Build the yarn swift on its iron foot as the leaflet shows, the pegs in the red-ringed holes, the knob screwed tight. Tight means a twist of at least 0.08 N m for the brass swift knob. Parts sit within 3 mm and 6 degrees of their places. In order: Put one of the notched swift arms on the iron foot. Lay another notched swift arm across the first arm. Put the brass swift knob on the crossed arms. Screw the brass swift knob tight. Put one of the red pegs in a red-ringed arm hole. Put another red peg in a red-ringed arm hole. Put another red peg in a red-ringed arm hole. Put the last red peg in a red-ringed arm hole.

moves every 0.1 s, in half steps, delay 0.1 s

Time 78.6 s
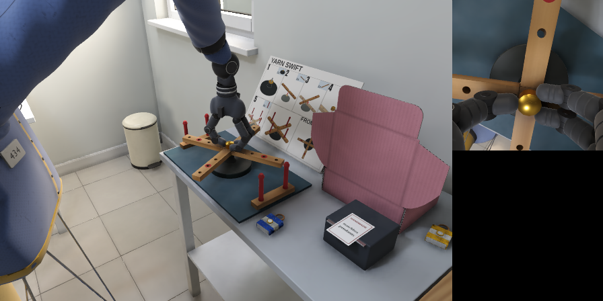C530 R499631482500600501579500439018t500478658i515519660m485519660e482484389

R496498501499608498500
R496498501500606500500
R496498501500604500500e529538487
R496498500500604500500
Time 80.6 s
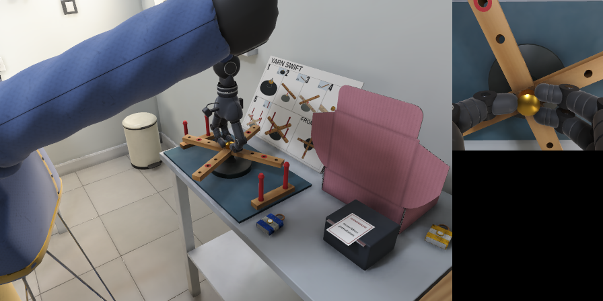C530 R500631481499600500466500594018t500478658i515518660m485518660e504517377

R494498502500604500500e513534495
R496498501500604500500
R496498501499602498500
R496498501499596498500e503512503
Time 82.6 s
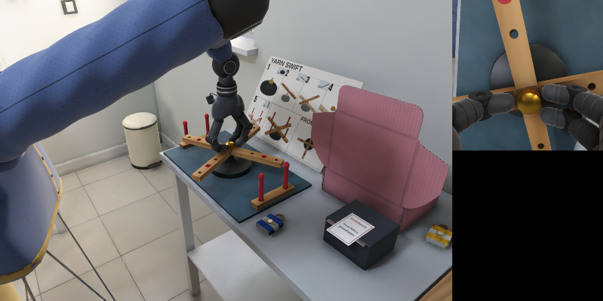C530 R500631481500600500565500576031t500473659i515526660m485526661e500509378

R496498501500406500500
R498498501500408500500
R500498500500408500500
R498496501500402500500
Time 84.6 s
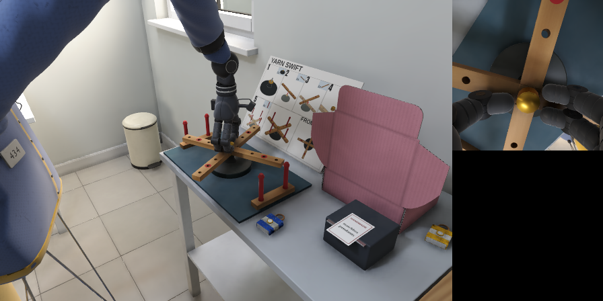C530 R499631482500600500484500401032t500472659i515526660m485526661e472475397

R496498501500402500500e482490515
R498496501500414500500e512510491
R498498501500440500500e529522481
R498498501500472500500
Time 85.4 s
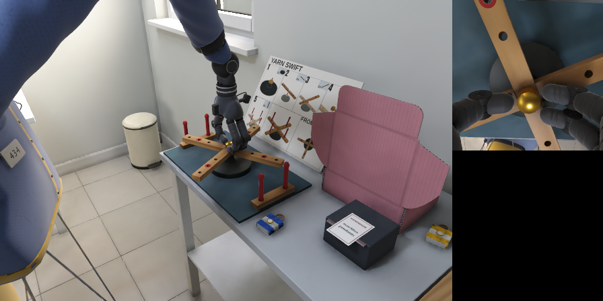C530 R499631482500600500554500416032t500472659i515526660m485526661e473476396

R499500503e520518490
R499500503500502500500i500495500e523522487
R498500501t500503500i500495500m500495500e521520488
R496498501500502500500t500497500i500495500m500495500e521520488
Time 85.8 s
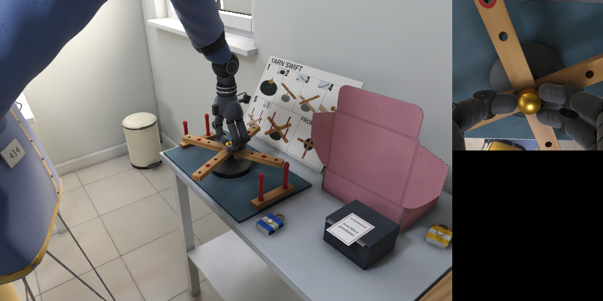C530 R499631482500600500553500415022t500477659i515522660m485521660e475478394

R496498501500504500500i500499500m500495500e524522489
R496500501500516500500t500500499i500499499m500500499e530530484
R496500501500534500500t500504499i500497499m500499499
R496500501500564500500t500507497i500495497m500496497
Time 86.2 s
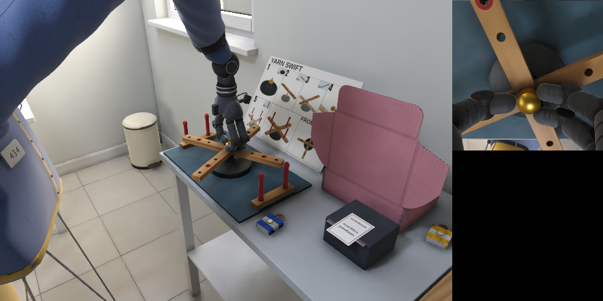C530 R499631482500600501546501411021t500476658i515520660m485518660e481483390

R497498503499590498500t500507497i500494497m500495498
R497498503499604498500i500494497m500495498
R498498501500606500500t500507497i500493497m500494498
R498498501500606500500e530540484
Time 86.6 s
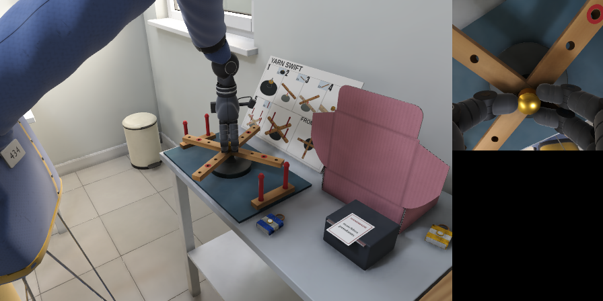C530 R500631482500600500484501401018t500478658i515519660m485518659e488491385

R498498501500606500500
R496498501499604498500
R498498501500606500500e524538491
R498498501500606500500
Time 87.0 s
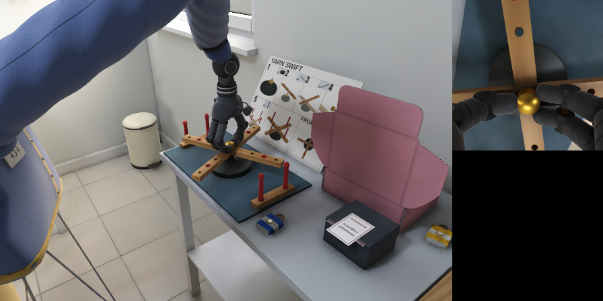C530 R500631482500600500420500440018t500478658i515518660m485517660e493498382

R496498500499602498500
R496498500499586498500
R496498500500568500500
R496498500500558500500e511520496
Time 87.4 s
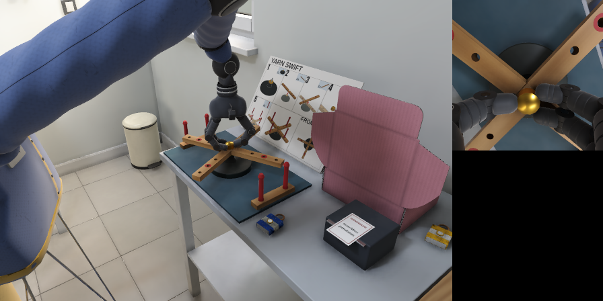C530 R500631482500600500400500503018t500478658i515518660m485517660e498505380

R496498500500556500500
R496498500499556498500e501504504
R496498500499558498500
R496498500497558499500e505510502
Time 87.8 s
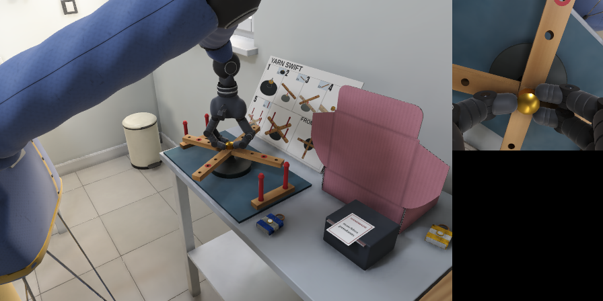C530 R500631482500600500409500542018t500478658i515518660m485518660e498506380

R496498500500556500500
R496498500500556500500
R494498500500554500500
R499498503500488500500e500500504
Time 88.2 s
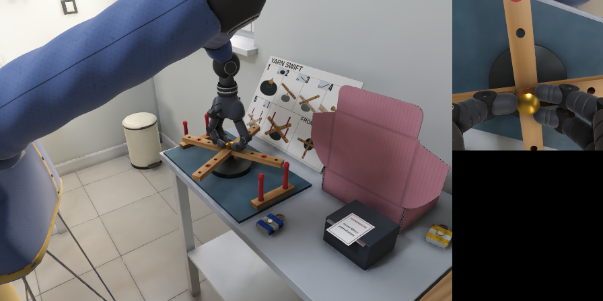C530 R500631481500600500430500572018t500478658i515517660m485518660e500509378

hold
hold
hold
hold
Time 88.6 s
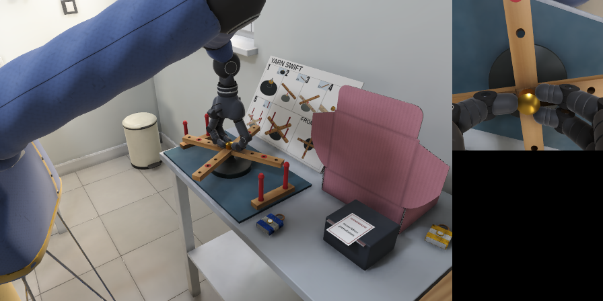C530 R500631481500600500427500568018t500478658i515518660m485518660e500509379

R496498501499508498500
R496498501499518498500
R496498501500522500500
R499498503500520500500i500496498m500492496
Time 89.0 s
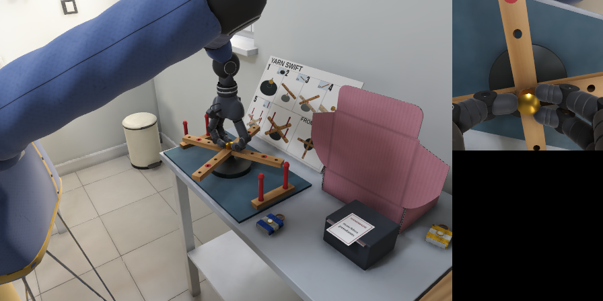C530 R500631481500600500433500574018t500478658i515517660m485519661e500510378

R499498503
hold
hold
Rt500503499i500498499m500496498
Rt500501500i500500501m500499500
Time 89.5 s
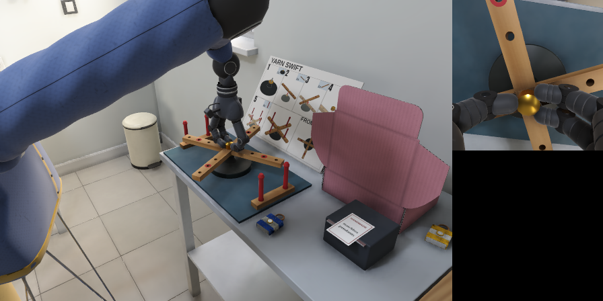C530 R500631481500600500438500578019t500477658i515517660m485519661e501510378

Rt500498500i500502500m500502500
Rt500497500i500503500m500503500
Rt500496500i500504500m500504500
Rt500496500i500507500m500505500
hold
Rt500500501
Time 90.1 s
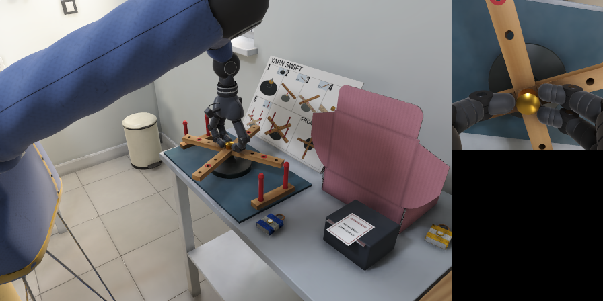C530 R500631481500600500438500578029t500473658i515524660m485524661e501510378

Rt500501500m500501499
Rt500501500
R498490501
R498476501
R496464501
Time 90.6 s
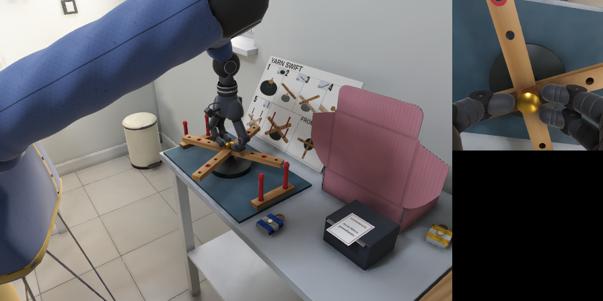C530 R500629481500600500438500578029t500473658i515525660m485525660e500509378

R496458501
R496466501
R499482503
hold
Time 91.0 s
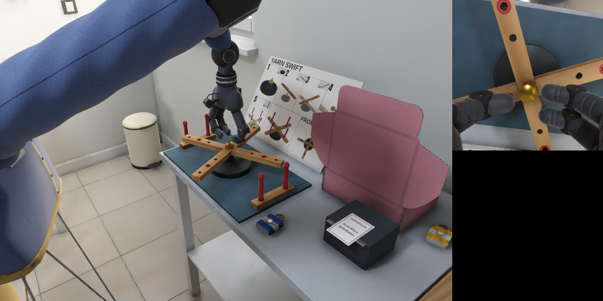C530 R500623481500600500438500578029t500473658i515525660m485525660e499506377

hold
hold
Rt500498503i500502503m500503503
Rt500486512i500516513m500516513
Rt500461521i500540520m500540520
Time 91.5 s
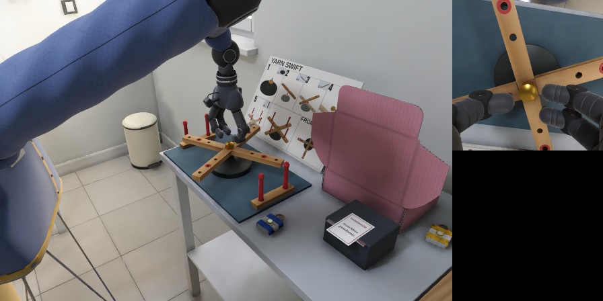C530 R500623481500600500438500578037t500470663i515529665m485529665e499506377

Rt500447516i500550515m500550515
Rt500454506i500544506m500544506
hold
Rt500486497i500515498m500515498
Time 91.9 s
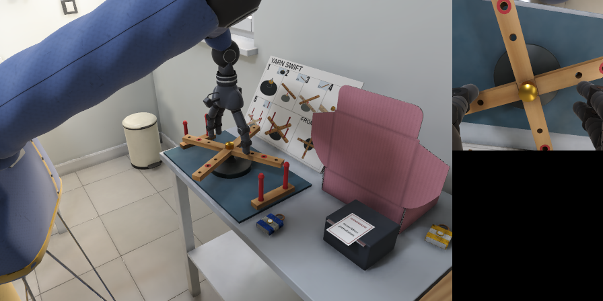C530 R500623481500600500438500578146t500415678i515583680m485583680e499506377

hold
R498498501i500504499
hold
R499492498499496498500t500509500i500492500m500492500e496492500
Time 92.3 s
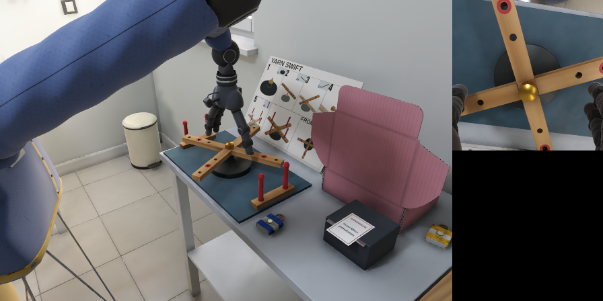C530 R500623481500600500438500578152t500408677i515590678m485590678e499506377

R499480492500484496500t500512500i500488500m500488500e490480491
R501472485502476495500t500511499m500489499e490474478
R502476478502472495500t500509499i500490499m500490499
R503484473502472493500t500507500i500490500m500489500
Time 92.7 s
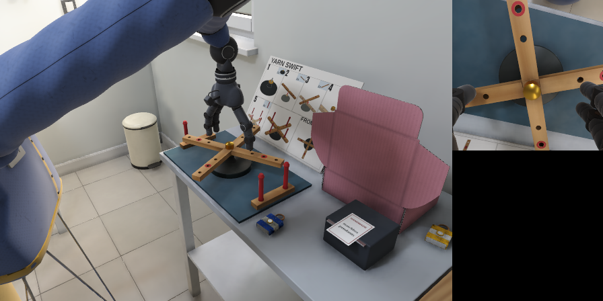C530 R501619478503600502427501568133t500422676i515577679m485576678e497501373

R504492475502472493500t500506500i500489499m500488500
R502494476502470493500t500506500i500489500m500488500
R502496476502470493500t500507500i500489500m500489500
R502498478501472491500t500507500i500488500m500488500
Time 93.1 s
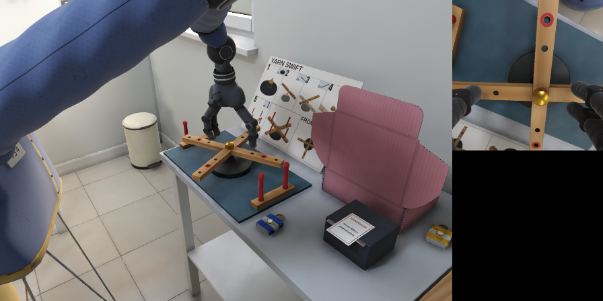C530 R502618473508600504414504551111t500430677i515563678m485562678e496498366

R502498478499472492500t500508500i500488500m500488500
R503498480500472494500t500508500i500488500m500488500
R501498480500472494500t500509500i500488500m500488500e495490476
R501498480499472492500t500509500i500488500m500488500e494488477
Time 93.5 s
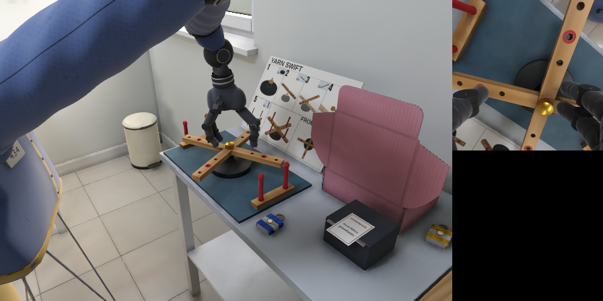C530 R503618469511599506407508535090t500438677i515551678m485550678e495497362

R502498482499472492500t500510500i500488500m500488500e496490478
R501502480499472492500t500509500i500488500m500488500
R504500482498472490500t500511500i500488500m500488500
R500500483498472490500t500512500i500489500m500494500
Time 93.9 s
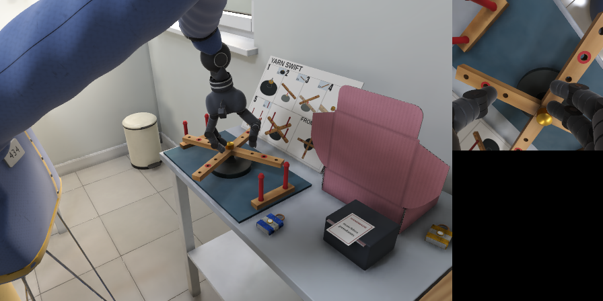C530 R504619464517598509402516513061t500451677i515535678m485534678e494494357

R500498483499472492500t500512500i500495500m500495500
R502500482497472492500t500512500i500496500m500496500
R504502482497472491500t500512500
R500502483497472491500t500502499i500496499m500497499e495494481
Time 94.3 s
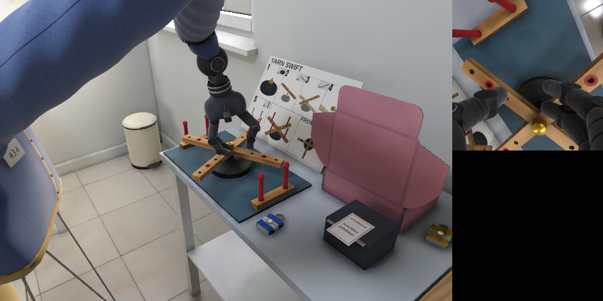C530 R505619460521597511403522493040t500466677i515528678m485528678e493493352

R500502483497472491500t500503500i500499500m500499500e494492479
R500500483497472491500t500503500i500498500m500498500
R502500482496474489500t500508498i500496499m500495499
R502500482496474489500t500501500i500499500m500499500
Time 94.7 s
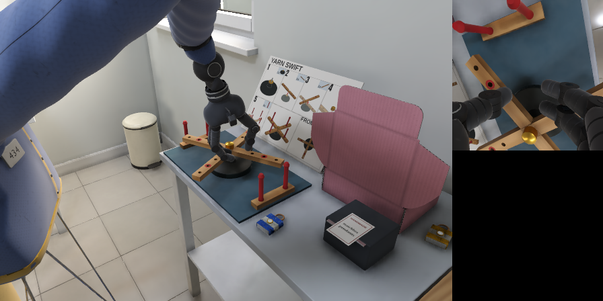C530 R506620456525596513408528473033t500471676i515526678m485526678e492491349

R501500485496472489500t500501500i500502500m500502500
R501502485497472491500t500499501
R502502482494472489500
R502502482494474489500e495496481
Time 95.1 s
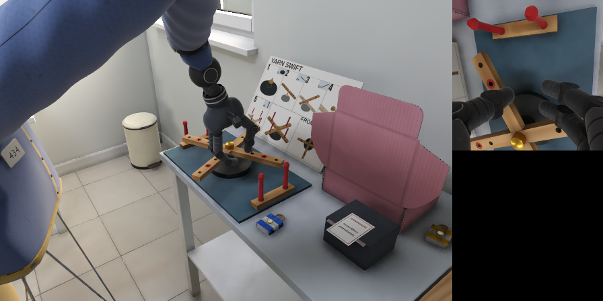C530 R507621453530594516418534454034t500471676i515527678m485527678e491490344

R500500483494474489500e496496482
R500500483494474489500e497498480
R502500482493472488500
R502502482493474488500
